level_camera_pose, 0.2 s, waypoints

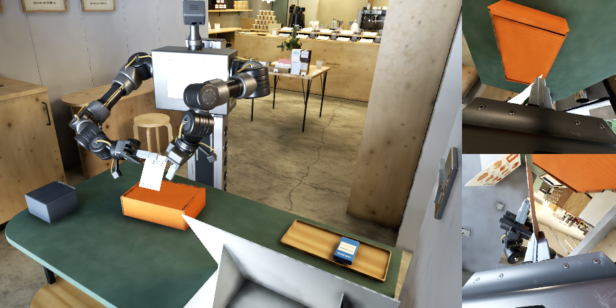R -243 472 996, 94 0 -33, 25 67 70, 0. L -181 499 921, -44 88 16, -33 0 -94, 0. Base. Camera 672, 1 42 91, 100 -2 0
R439618499594500467525567570000 L455625480456588516467500406000 B500500500

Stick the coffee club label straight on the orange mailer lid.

R439624499594500467524566571000 L447628482456588515468500405000
